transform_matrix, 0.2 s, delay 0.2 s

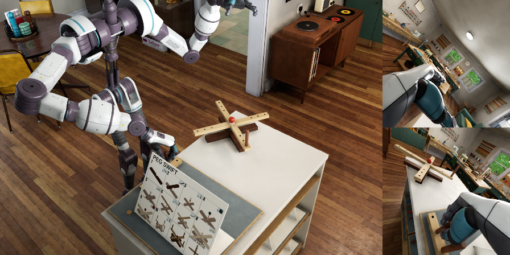R 618 -226 105, 1 -1 -100, 72 69 0, 8, tips 21 40 153, 34 68 155, 9 68 155. L 518 488 562, 68 -72 -12, -73 -68 -2, 119, tips 21 13 152, 30 -130 154, 6 -130 154. Base. Camera 1613 -1044 1329, -54 55 -64, 74 67 -6
right matrix: -0.691 0.723 0.014 0.618 0.722 0.691 -0.010 -0.226 -0.017 0.003 -1.000 0.105; gripper: 0.008; thumb: 0.021 0.040 0.153; index: 0.034 0.068 0.155; middle: 0.009 0.068 0.155
left matrix: 0.065 -0.730 0.681 0.518 -0.105 -0.683 -0.722 0.488 0.992 -0.025 -0.121 0.562; gripper: 0.119; thumb: 0.021 0.013 0.152; index: 0.030 -0.130 0.154; middle: 0.006 -0.130 0.154
base: 0.000 0.000 0.000

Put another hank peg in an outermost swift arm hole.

right matrix: -0.690 0.721 0.058 0.621 0.722 0.692 -0.010 -0.222 -0.047 0.035 -0.998 0.147; gripper: 0.000; thumb: 0.022 0.050 0.150; index: 0.033 0.062 0.153; middle: 0.008 0.063 0.152
